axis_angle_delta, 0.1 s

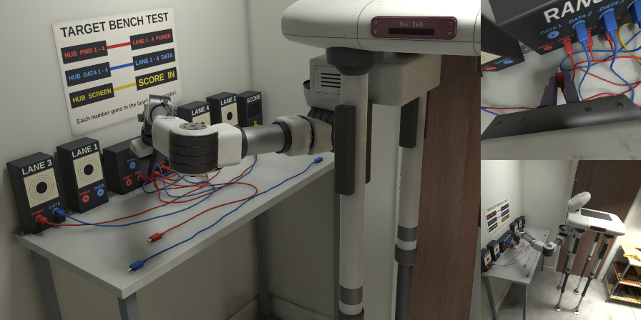R 751 140 925, 43 -6 -90, -12 -99 1, 15. Base. Camera -333 999 1450, 61 -71 -35, -77 -63 -7

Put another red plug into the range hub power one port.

position: 2.1 1.2 -2.6; rotation: 0.07 -0.08 0.99 4.5; gripper: 0.0
base: 0.0 0.0 0.0
